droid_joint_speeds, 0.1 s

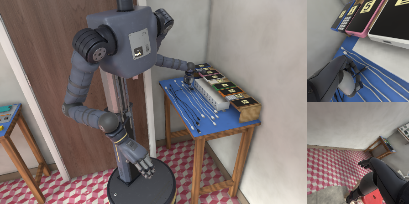R joints -28 13 17 131 29 -71 -14, 340 -300 179, 0 0 -100, 99 17 0, 96, tips 15 -12 123, 21 106 124, 4 106 125, -13 107 122, -28 104 102. L joints -39 14 45 91 7 -70 82, 46 600 24, 2 -16 -99, 48 -87 15, 1, tips 18 -35 105, 19 -58 107, 6 -44 74, -10 -40 66, -21 -40 59. Torso joints 897. Base. Camera 752 -673 830, -55 64 -54, 78 62 -5

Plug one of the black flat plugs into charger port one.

[0.00, -0.01, -0.01, -0.01, -0.01, 0.01, 0.00, 0.00, 0.000, 0.000, 0.000, 0.000, 0.000, 0.000, 0.000, 0.000, 0.000, 0.000, 0.000, 0.000, 0.000, 0.000, 0.000, -0.11, 0.01, -0.42, 0.01, -0.75, 0.32, 0.62, 0.97, 0.000, 0.000, 0.000, 0.000, 0.000, 0.000, 0.000, 0.000, 0.000, 0.000, 0.000, 0.000, 0.000, 0.000, 0.000, 0.005, 0.000, 0.000, 0.00]
